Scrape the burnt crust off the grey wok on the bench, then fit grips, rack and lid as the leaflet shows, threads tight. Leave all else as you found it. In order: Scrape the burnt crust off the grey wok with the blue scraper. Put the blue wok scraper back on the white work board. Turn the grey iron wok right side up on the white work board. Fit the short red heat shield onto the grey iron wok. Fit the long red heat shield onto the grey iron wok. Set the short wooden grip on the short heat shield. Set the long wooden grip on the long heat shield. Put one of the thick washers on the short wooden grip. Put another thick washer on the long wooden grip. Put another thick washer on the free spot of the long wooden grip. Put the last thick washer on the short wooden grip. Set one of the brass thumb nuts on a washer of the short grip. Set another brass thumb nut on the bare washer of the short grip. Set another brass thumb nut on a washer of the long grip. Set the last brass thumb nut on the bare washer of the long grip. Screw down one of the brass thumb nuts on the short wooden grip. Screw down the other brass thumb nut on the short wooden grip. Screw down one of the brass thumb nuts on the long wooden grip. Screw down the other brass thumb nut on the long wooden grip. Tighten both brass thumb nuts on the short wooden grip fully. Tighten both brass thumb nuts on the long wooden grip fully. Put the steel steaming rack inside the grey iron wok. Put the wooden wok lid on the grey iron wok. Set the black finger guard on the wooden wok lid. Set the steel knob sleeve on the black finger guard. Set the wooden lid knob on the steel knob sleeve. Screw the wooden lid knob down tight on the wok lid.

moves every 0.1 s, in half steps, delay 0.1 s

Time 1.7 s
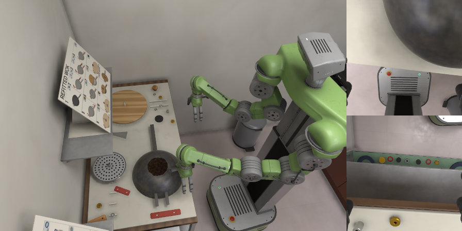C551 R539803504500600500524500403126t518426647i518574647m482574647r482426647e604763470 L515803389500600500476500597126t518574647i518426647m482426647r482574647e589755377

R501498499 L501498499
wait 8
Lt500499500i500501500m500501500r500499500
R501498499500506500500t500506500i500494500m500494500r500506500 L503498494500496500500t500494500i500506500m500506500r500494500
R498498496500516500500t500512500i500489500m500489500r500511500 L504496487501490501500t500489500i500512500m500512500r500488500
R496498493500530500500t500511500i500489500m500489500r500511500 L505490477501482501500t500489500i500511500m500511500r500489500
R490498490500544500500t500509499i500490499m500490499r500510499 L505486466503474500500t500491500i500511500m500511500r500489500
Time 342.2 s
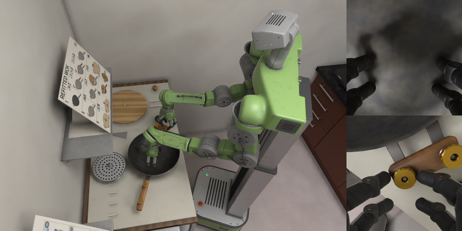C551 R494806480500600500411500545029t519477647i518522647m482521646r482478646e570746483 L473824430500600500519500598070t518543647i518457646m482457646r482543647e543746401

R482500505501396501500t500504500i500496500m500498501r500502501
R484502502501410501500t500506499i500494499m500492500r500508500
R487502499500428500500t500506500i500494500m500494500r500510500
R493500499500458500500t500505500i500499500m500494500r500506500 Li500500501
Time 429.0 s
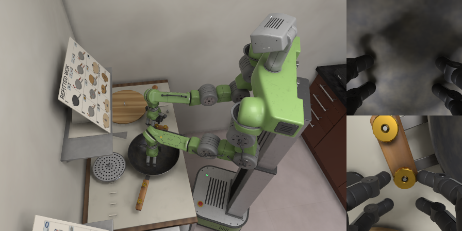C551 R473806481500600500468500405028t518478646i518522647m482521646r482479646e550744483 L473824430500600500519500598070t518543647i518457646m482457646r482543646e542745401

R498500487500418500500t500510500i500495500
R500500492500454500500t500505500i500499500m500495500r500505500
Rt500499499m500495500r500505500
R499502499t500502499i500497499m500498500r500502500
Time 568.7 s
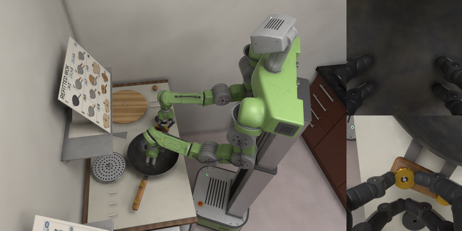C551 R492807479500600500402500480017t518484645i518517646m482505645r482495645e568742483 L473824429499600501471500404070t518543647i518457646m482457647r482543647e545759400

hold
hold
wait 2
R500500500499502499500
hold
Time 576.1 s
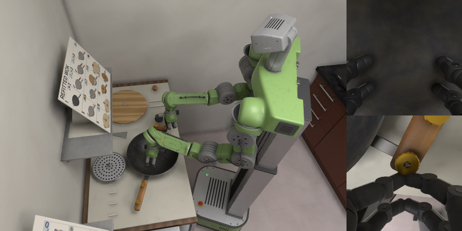C551 R499807477501600500473500596000t519496641i518506642m482505645r482496645e574740482 L473824429499600501472500404070t518543647i518457646m482457647r482543647e545759400

Rm500470477r500530477 Li500502502r500495501
Rt500512492i500477485r500529477
Rt500506495i500484490m500479484r500520484
Rt500491502i500503500m500502497r500498497
Rt500479505i500519505m500523503r500477503 Lr500496500
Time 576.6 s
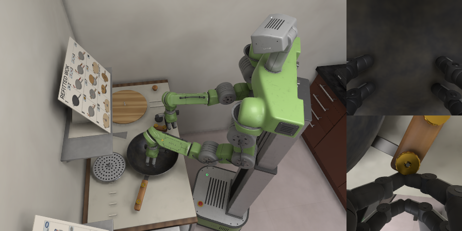C551 R499807477501600501473500596000t519495641i518505642m482505643r482495643e574740483 L473824429499600501472500404070t518543647i518457647m482457647r482542647e545759400

Rt500479505i500524505m500527504r500473504
Ri500523505m500521504r500479504 Li500502501
Rt500496501i500517503m500508501r500492501 Lr500497501
R496494499500500500500i500503501m500501501r500500501
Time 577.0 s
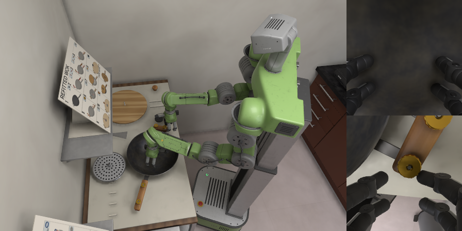C551 R498807477501600500473500596036t519473646i518526647m482528646r482472646e574739482 L473824429499600501472501404071t518543647i518457647m482457647r482541646e545759400

R494486497499502501500i500497499m500498500r500502500 Lr500498501
R493474496t500501500i500495499r500502500 Lr500499501
R496468499500502500500i500496499m500498500r500502500
R499468499m500498500r500502500 Lr500499501
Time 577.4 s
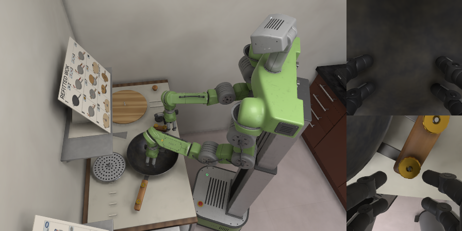C551 R497803476500600500473500596038t519473646i518528647m482528647r482472647e573739482 L473824429499600501472501404071t518543647i518457646m482457647r482542646e545759400

R500478500t500501500
R499488499i500499500 Lr500500501
Rm500499500r500501500 Li500503501
Rm500499500
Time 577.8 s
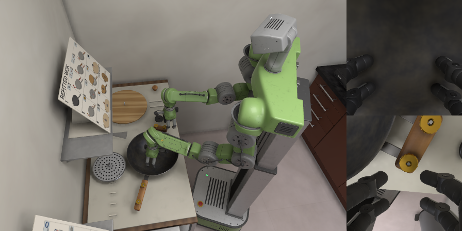C551 R497799476500600500474500597036t519474646i518526646m482527647r482473647e573739482 L473824429499600501472501404071t518543647i518457646m482457647r482542646e545759400

R500502500m500499500r500501500
Rm500499500r500501500 Lr500500502
R497500500500494500500m500499500 Lr500501502
R493500502500486500500
R486500503500468500500
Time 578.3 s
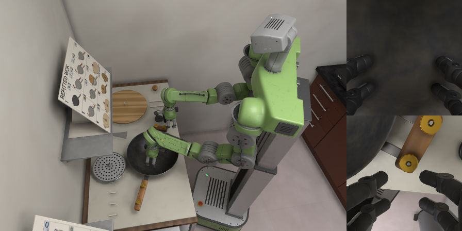C551 R497799476500600500470500595035t519474646i518526646m482525647r482475647e573739482 L473824429499600500472500404070t518543647i518457646m482457647r482542647e545759400

R480502503500452500500 Li500503502
R473502505500438500500
R469502507500428500500 Lr500502501
R468500508500424500500
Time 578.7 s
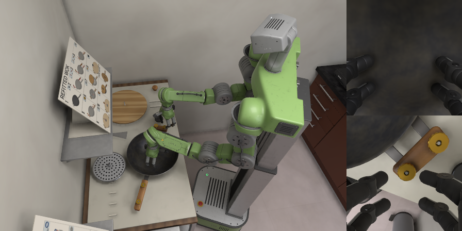C551 R492799478500600500434500575035t519474646i518526646m482525647r482475647e568740482 L473824429499600501472500404070t518543647i518458647m482457647r482542647e545759400

R469500507500422500500 Li500502501
R469500507500422500500
R469502507500420500500
R468502508499420501500 Lr500502501
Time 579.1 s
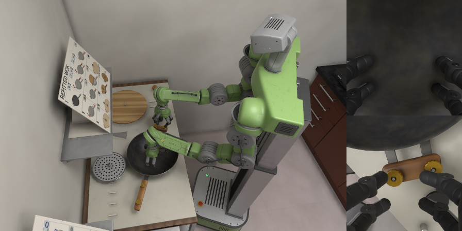C551 R486799479501600500404501529035t519474646i518526646m482525647r482475647e561742483 L473824429499600501472500404070t518543647i518458647m482457647r482542647e545759400

R468502508499422501500 Li500501501
R468500508500422503500
R469500507501422501500 Lr500503501
R470502505500424500500
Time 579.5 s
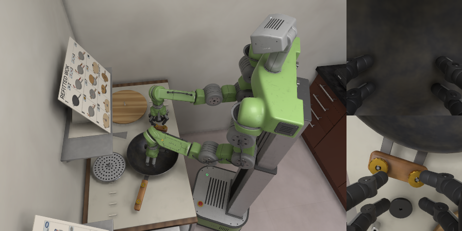C551 R480800481500600500402500481035t519474646i518526646m482525647r482475647e557743483 L473824429499600501472500404070t518543647i518457646m482457647r482542647e545759400

R470502505500426500500
R473502505500438500500
R480504503500452500500
R489504503500470500500
